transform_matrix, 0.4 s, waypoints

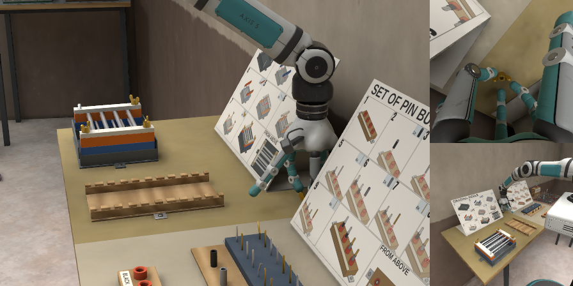R 723 -259 30, 0 0 -100, 32 95 0, 36, tips 0 -26 146, 112 -36 130, 15 21 147, -16 21 147, -112 -37 129. Base. Camera 90 -1390 578, 34 88 -33, 93 -36 -1
matrix: -0.948 0.319 -0.002 0.723 0.319 0.948 -0.002 -0.259 0.001 -0.003 -1.000 0.030; gripper: 0.036; thumb: 0.000 -0.026 0.146; index: 0.112 -0.036 0.130; middle: 0.015 0.021 0.147; ring: -0.016 0.021 0.147; little: -0.112 -0.037 0.129
base: 0.000 0.000 0.000

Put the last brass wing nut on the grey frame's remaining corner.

matrix: -0.947 0.322 0.003 0.722 0.322 0.947 -0.002 -0.260 -0.003 -0.001 -1.000 0.014; gripper: 0.035; index: 0.114 -0.037 0.128; little: -0.112 -0.037 0.130
base: 0.000 0.000 -0.001
